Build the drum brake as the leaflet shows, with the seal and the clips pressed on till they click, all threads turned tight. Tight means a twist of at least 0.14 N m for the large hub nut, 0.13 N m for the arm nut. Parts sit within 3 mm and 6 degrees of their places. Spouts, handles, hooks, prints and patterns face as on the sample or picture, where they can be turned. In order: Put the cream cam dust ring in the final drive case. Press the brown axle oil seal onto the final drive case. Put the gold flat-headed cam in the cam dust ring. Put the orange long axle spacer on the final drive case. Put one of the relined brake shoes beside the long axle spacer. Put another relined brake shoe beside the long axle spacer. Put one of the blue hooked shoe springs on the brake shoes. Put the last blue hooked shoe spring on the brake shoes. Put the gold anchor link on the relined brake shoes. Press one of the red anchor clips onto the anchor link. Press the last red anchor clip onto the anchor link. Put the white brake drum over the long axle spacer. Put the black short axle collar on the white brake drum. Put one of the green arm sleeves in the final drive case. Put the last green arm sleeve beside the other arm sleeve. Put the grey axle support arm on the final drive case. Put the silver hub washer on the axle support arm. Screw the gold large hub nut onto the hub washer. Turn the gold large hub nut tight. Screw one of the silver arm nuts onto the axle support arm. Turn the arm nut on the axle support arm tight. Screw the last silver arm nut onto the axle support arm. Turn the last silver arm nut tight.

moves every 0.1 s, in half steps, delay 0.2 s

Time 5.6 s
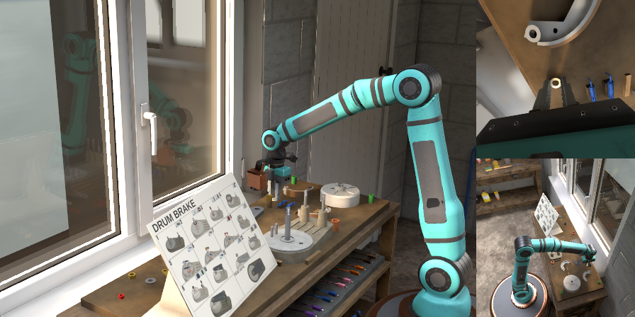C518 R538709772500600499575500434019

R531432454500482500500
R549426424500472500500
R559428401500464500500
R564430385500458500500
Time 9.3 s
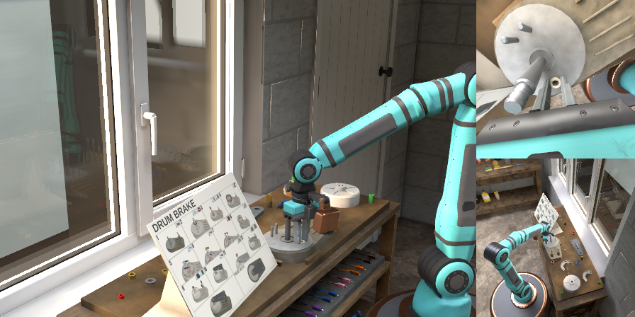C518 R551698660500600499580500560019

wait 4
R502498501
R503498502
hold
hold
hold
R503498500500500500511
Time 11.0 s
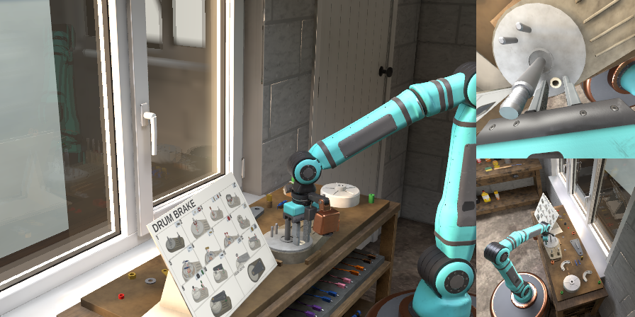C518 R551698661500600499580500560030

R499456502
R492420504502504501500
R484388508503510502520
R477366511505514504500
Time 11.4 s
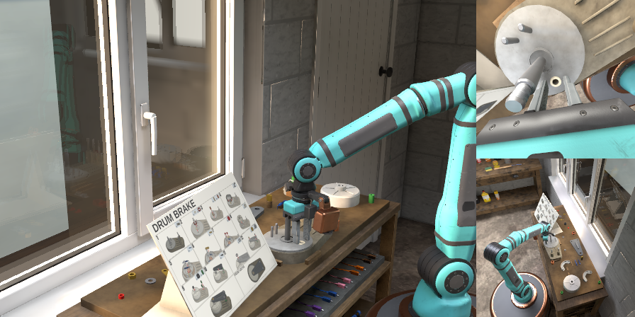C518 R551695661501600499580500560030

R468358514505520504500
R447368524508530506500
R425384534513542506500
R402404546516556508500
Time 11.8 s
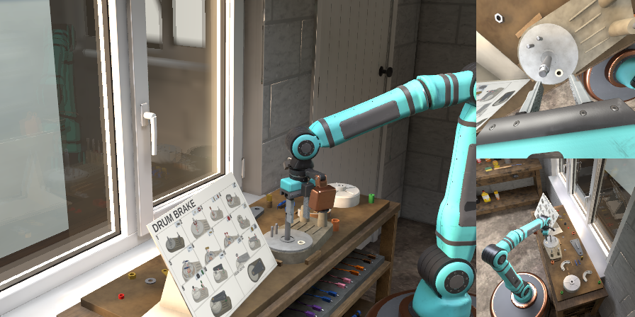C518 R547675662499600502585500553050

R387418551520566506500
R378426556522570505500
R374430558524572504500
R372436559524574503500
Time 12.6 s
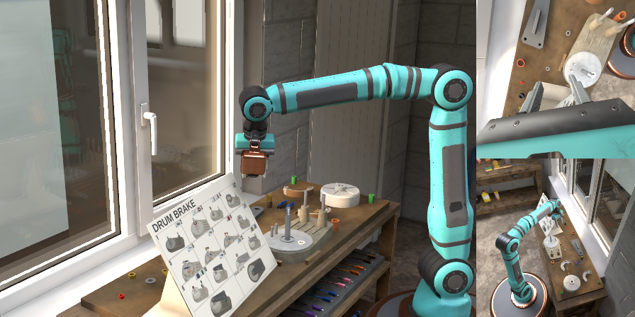C518 R511649678504597523599499486050

R419584537517550495500
R435616531513540495500
R443632525511536495500
R448636525509532495500
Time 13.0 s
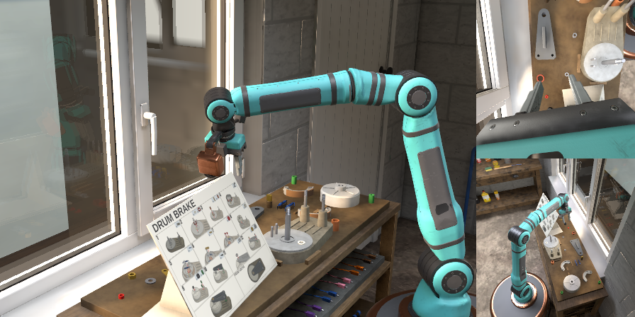C518 R495656685516594530589499455050

R450638525509532495500
R451638524508532495500
R452636522508530494500
R456618519506526495500
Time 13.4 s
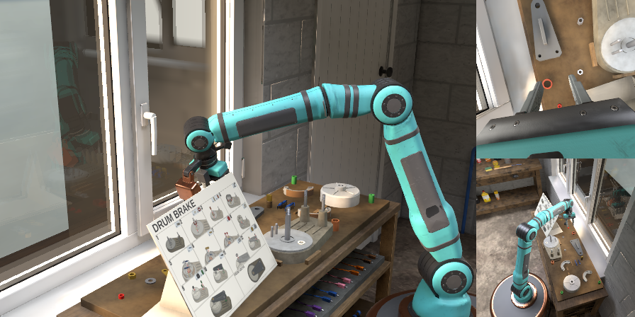C518 R487678689524592531579500439050

R466594516505520496500
R480556510504514499500
hold
hold
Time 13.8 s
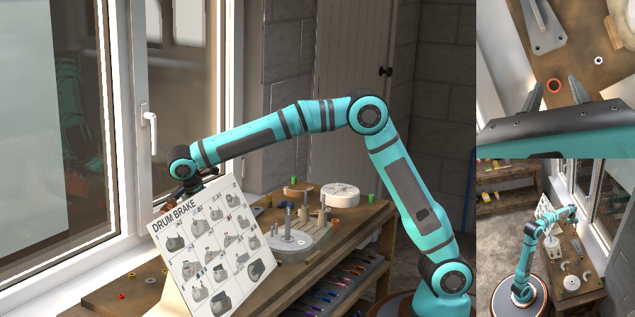C518 R480697692532590530570500428050

R501500501
hold
hold
R501506501
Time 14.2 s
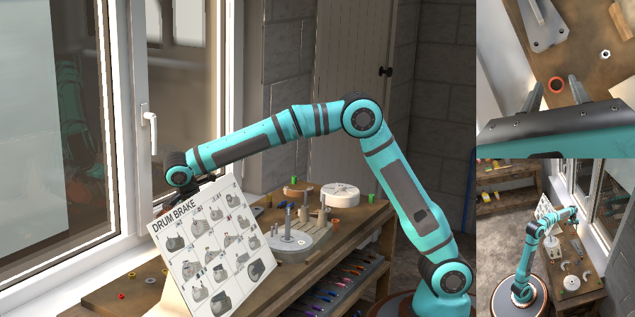C518 R479699692532590530568500427050

R499516501
R497530503
R497538503
R499536501
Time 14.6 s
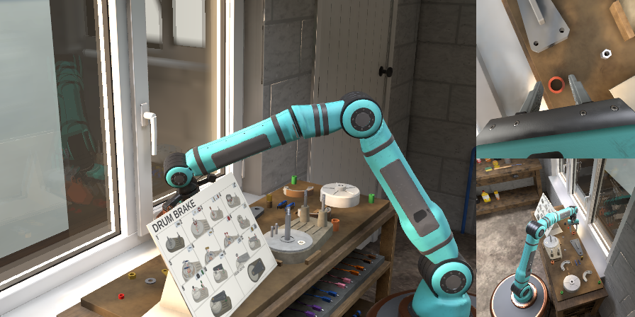C518 R479701693532590530568500427050

R501526501
hold
hold
hold
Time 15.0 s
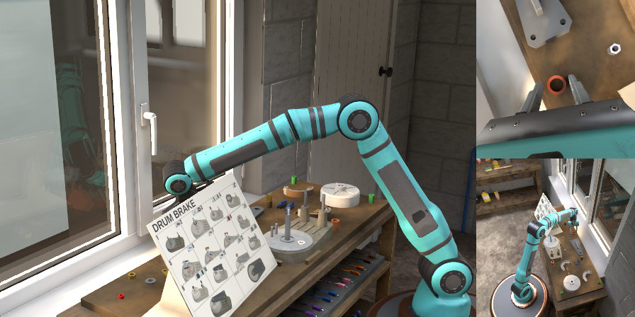C518 R478706693532590530568500427050

R503498500499500501460
R503498500499500501460
R503498500500500500460
hold
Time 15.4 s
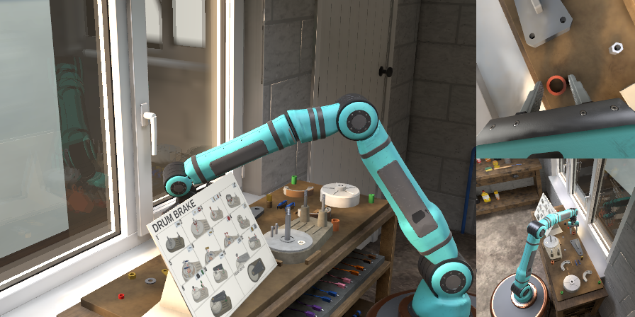C518 R478707693532590530568500427037

hold
hold
R504478499499502501500
R511454497499506501500
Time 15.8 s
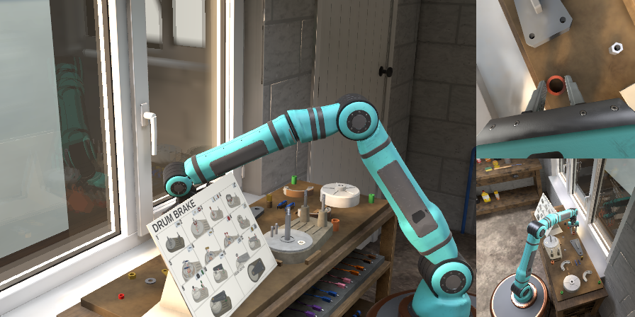C518 R478707693532590530568500427037

R534422488500518500500
R560402478500534500500
R584388468500546500500
R596384463498554499500
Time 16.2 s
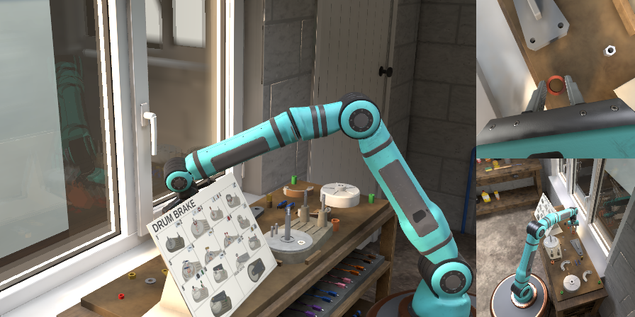C518 R481700692533590528564500423037

R601382462498558499500
R602382460498560499500
R603382461500560500500
R604384458500560500500
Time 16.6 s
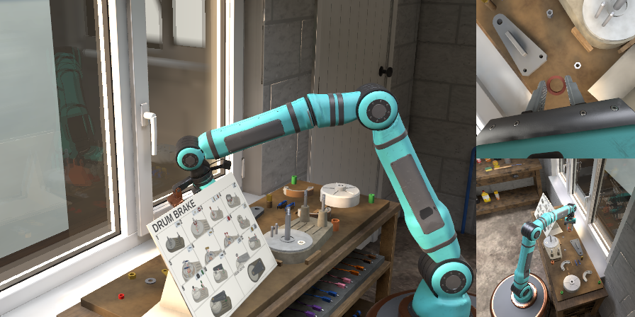C518 R495682686540590517540500408037

R604390458501562498500
R606402457499564498500
R614440454498568498500
R623482450498574498500
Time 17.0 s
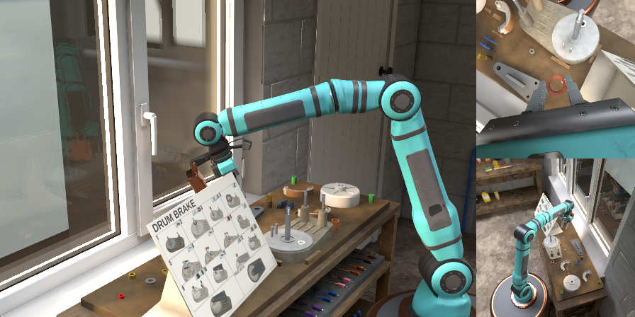C518 R511665680543590504507501400037

R628518447500578500500
R628538445500578500500
R606544456500566500500
R580542468500550500500
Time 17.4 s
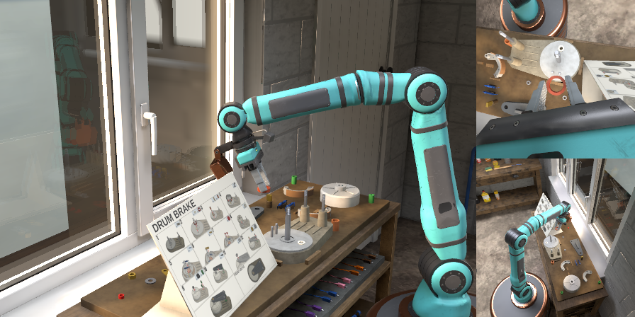C518 R530662672542590486467501405037

R547530482
R525516491500514500500
hold
hold
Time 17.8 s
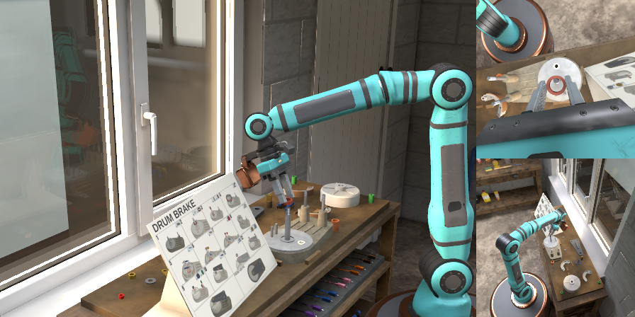C518 R542668667537590476444501417037

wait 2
R503500501
R503502501
R503508501
R503516501
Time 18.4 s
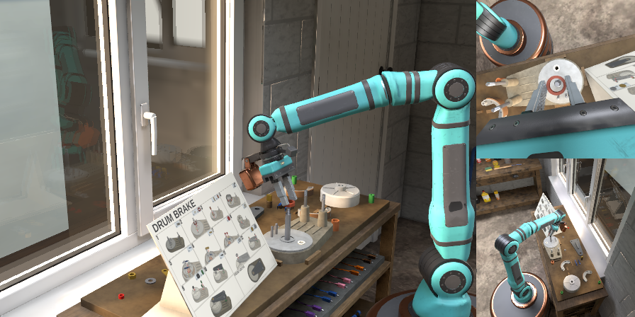C518 R543669666536590475443501418037

R503526501
R503536501
R503548501
R503556501
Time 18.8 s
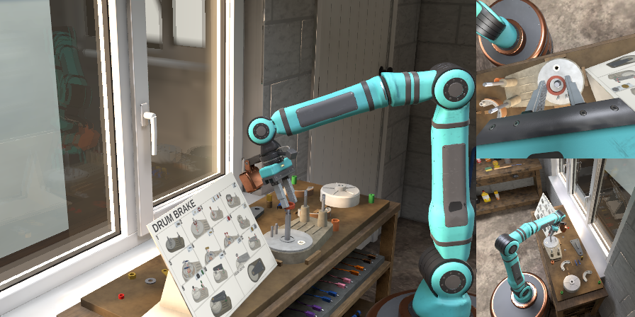C518 R543672666536590475443501418037

R503566501
R503572501
R502570499
R502566499
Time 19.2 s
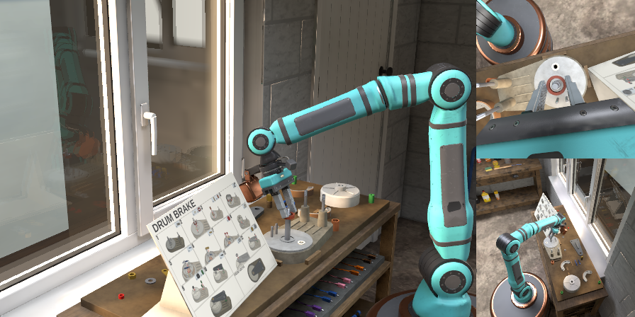C518 R543681666537590475443501418037

R500558500
R503550501
R503538501
R503528501
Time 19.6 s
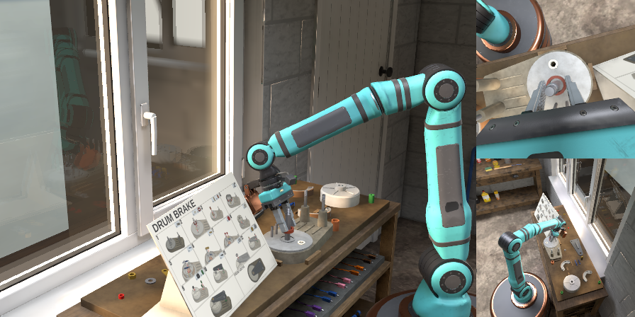C518 R543692666537590475443501418037

R503524501
R503520501
R501518502
R501520502
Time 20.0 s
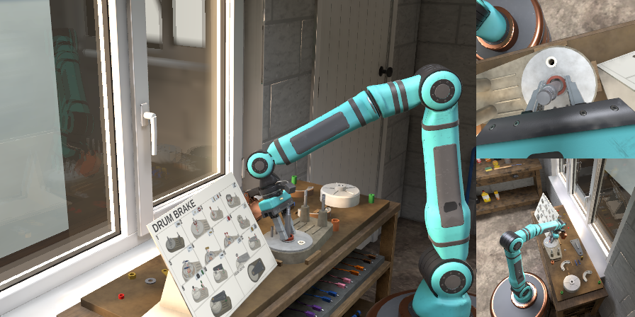C518 R543696666536590475443501418037

hold
hold
R503514501501500502500
R503508501
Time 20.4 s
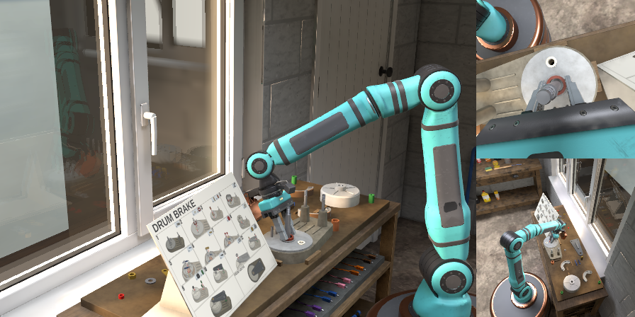C518 R543697666537589474443500418036

R503502501
R503496501
hold
hold
R501494502
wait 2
R501494502501500502510
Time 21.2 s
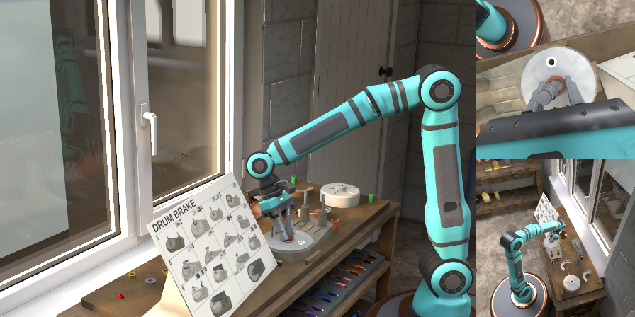C518 R543697666537590475443500418036

hold
hold
hold
R503486501
R503464501
